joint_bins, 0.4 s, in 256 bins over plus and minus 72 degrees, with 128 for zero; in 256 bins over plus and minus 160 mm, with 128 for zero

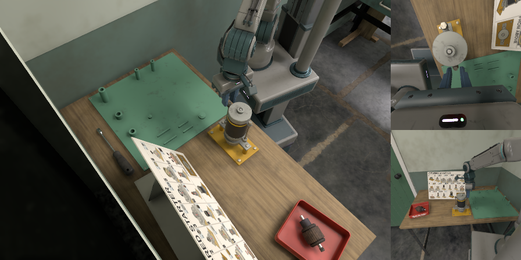R joints -42 5 0 113 0 62 128, 357 267 185, 0 0 -100, 100 7 0, 19. Torso joints 423. Camera 701 711 910, -24 -46 -86, -90 44 1

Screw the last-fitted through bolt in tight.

132 129 132 127 128 128 65 37 128
